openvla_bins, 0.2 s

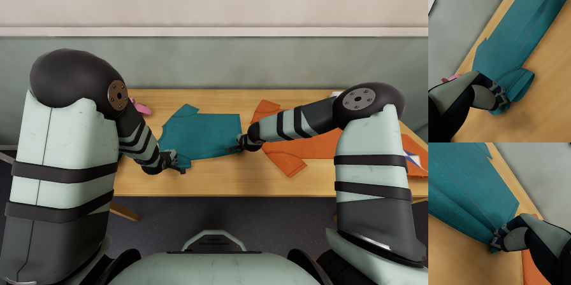R 121 28 700, 0 61 79, 0 -79 61, 0, tips 13 32 105, 18 42 106, 4 44 106, -11 38 102. L -177 97 646, 0 61 79, -1 79 -61, 0, tips 12 -32 104, 18 -41 105, 3 -41 105, -10 -38 103. Base. Head 0 52. Camera 583, 0 -61 -79

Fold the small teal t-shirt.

128 128 128 128 128 128 0 128 128 128 128 128 128 128 128 128 128 128 128 128 127 127 128 128 128 0 128 128 128 127 128 127 128 128 128 128 128 128 128 128 128 128 128
